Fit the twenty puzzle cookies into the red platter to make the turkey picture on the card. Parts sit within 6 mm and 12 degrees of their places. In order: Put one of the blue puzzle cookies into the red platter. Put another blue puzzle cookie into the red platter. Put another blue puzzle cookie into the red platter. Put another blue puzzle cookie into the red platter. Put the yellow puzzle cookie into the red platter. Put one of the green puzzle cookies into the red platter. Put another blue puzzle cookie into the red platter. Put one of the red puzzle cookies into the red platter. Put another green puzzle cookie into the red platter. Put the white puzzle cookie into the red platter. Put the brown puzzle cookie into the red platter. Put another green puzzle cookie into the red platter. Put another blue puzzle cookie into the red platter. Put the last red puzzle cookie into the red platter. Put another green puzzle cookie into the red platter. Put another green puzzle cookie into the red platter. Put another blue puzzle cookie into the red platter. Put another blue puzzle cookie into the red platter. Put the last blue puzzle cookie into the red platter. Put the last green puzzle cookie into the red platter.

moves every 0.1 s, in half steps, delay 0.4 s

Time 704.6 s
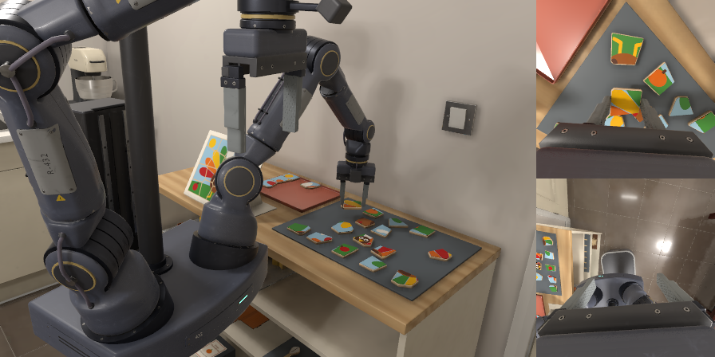C521 R500537380500600500445500416110e429511378 L566635557500600500598500478054e528523513

L436498594500534500500
L436498594500534500500
L436498591501532499500
L436498591501532499500
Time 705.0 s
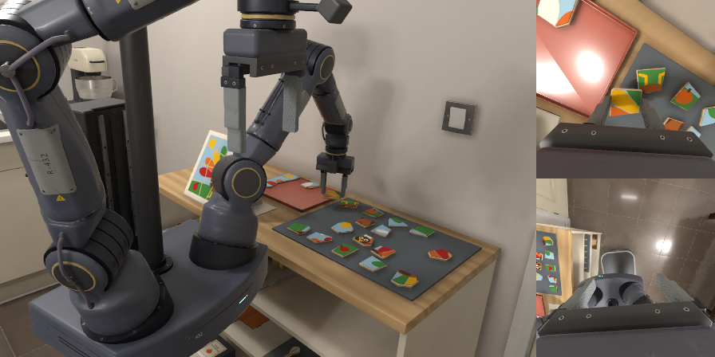C521 R500537380500600500445500416110e429511378 L553635576500600500590500456054e526526521

L436498591500534500500
L436506591501532501500
L438514590503532500500
L450522574501526499500
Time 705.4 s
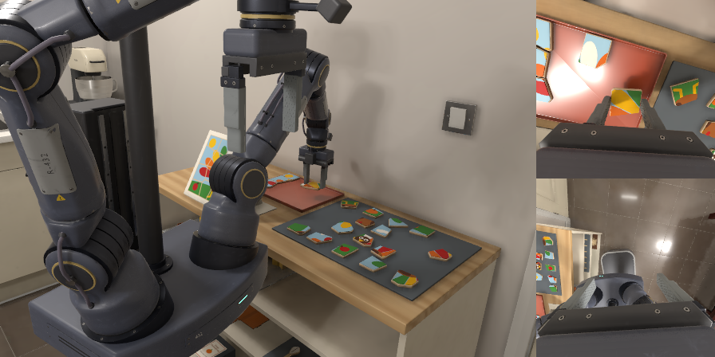C521 R500537380500600500445500416110e429511378 L540635596500600500577500436054e525531532

L458524557500522500500
L475518534500514500500
L485512521
L493504510503502500500
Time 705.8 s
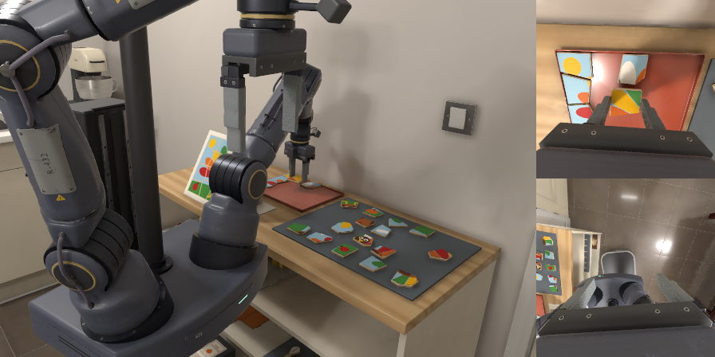C521 R500537380500600500445500416110e429511378 L527637615500600500560500420054e522540544

hold
L499498499500502500500
hold
hold
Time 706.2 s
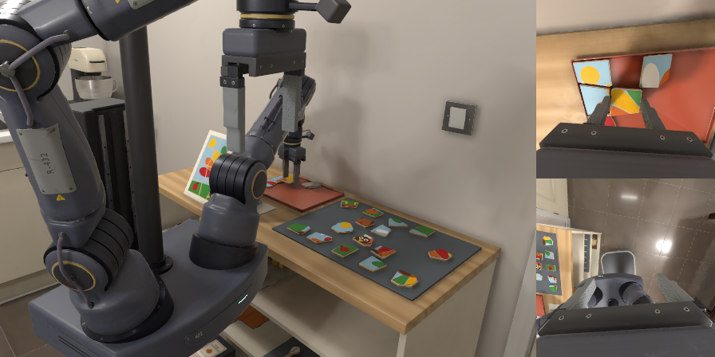C521 R500537380500600500445500416110e428511378 L523641622500600500554500416054e520547552

hold
hold
hold
L500498497
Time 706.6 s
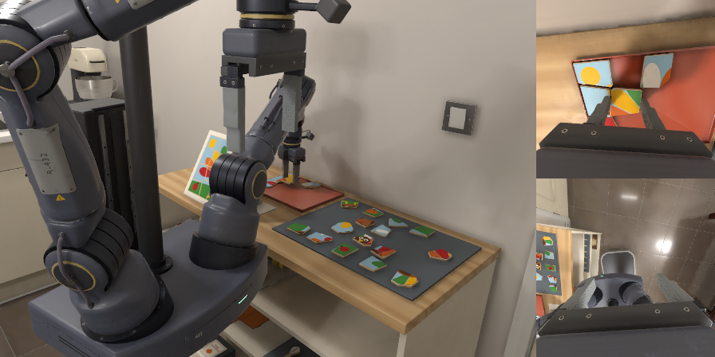C521 R500537380500600500445500416110e428511378 L523641622500600500553500415054e520548552

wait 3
L496500499
L496504499
L496508499
L497510497
hold
L499502499500500500510
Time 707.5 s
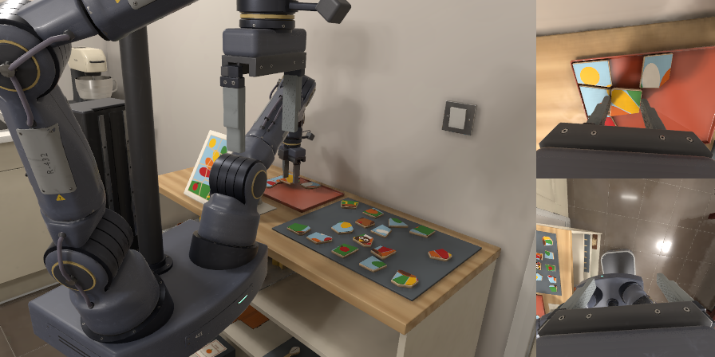C521 R500537380500600500445500416110e429511378 L523641622500600500553500415054e520548552

L499500499500500500506
hold
hold
hold
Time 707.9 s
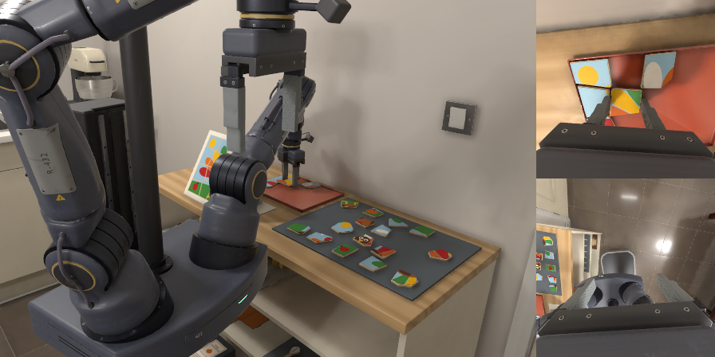C521 R500537380500600500445500416110e429511378 L522643622500600500553500415054e520548553

hold
hold
hold
hold
